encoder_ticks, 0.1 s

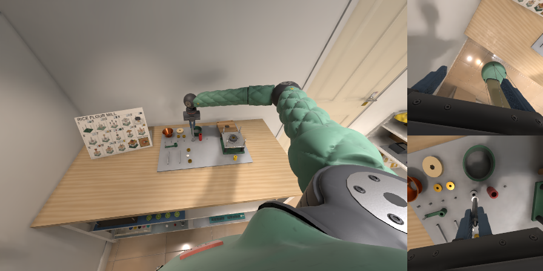R joints 79 46 -97 90 -99 75 -115, 835 -291 165, 0 0 -100, -33 -94 0, 12. L joints -1 112 14 112 115 -92 26, 589 557 632, 0 0 -100, 0 -100 0, 110. Torso joints 910. Base. Head -26 45. Camera 137 -33 811, 63 -31 -71, -44 -90 1
2942,2575,944,3073,925,2896,740,12,2033,3326,2203,3324,3356,1003,2339,110,910,0,0,2048,1750,2556

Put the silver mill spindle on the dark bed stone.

2969,2619,943,3118,941,2912,740,0,2033,3326,2204,3325,3357,1002,2340,110,909,0,0,2048,1751,2556
